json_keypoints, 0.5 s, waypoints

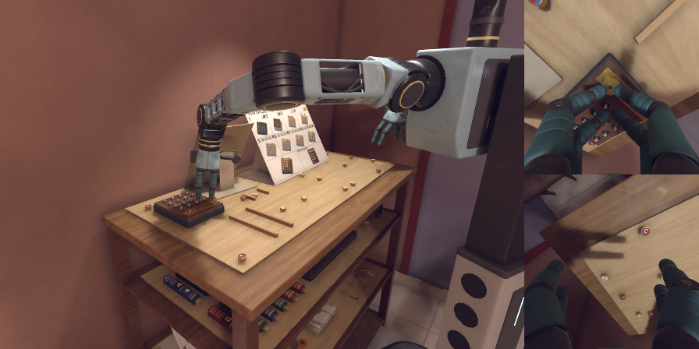R 486 -227 135, 15 0 -99, 0 100 0, 112, tips 19 -66 131, 19 66 131, -19 66 131, -19 -66 131. L 385 587 76, 4 13 -99, -95 32 0, 8, tips 18 10 132, 19 -14 131, -19 -9 131, -19 9 131. Base. Camera -429 790 418, 85 -40 -33, -43 -90 0
{"right": {"points": [468.1, -227.2, 253.4, 486.0, -293.3, 134.9, 486.4, -161.6, 134.6], "thumb": [18.6, -65.9, 131.2], "index": [18.6, 65.7, 131.2], "middle": [-18.6, 65.7, 131.2], "ring": [-18.6, -65.7, 131.2]}, "left": {"points": [380.5, 571.4, 194.8, 372.0, 591.6, 76.0, 398.5, 582.7, 75.9], "thumb": [18.4, 10.5, 131.7], "index": [18.6, -13.8, 131.5], "middle": [-18.6, -9.4, 131.0], "ring": [-18.6, 9.0, 131.1]}, "base": [0.0, 0.0, 0.000]}

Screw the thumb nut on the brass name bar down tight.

{"right": {"points": [468.5, -227.2, 253.3, 486.4, -293.3, 134.8, 486.7, -161.6, 134.5]}, "left": {"points": [381.2, 570.7, 192.3, 395.1, 583.4, 73.4, 399.5, 563.9, 73.5], "thumb": [18.5, -9.9, 120.6], "index": [18.6, 15.6, 114.4], "middle": [-18.6, 19.2, 113.4], "ring": [-18.6, -20.4, 113.0]}, "base": [0.0, -0.2, 0.000]}
